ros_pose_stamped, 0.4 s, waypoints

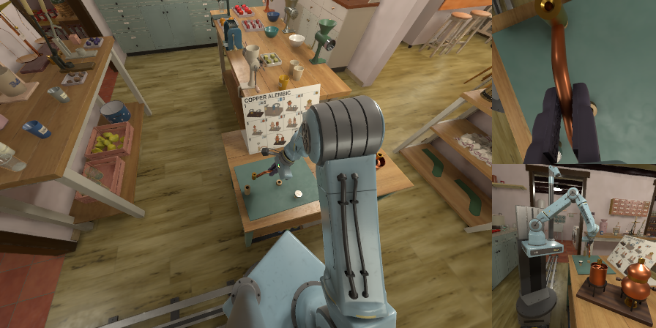R 320 417 926, -41 29 -86, 58 81 0, 11. Camera -12 234 1548, 37 38 -84, 72 -70 0
pose: {position: {x: 0.3198, y: 0.4167, z: 0.9256}, orientation: {x: -0.294, y: -0.920, z: -0.079, w: 0.248}}
gripper: {position: 0.0113}

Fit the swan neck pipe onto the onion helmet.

pose: {position: {x: 0.4356, y: 0.3568, z: 0.9873}, orientation: {x: -0.516, y: -0.816, z: -0.137, w: 0.221}}
gripper: {position: 0.0061}
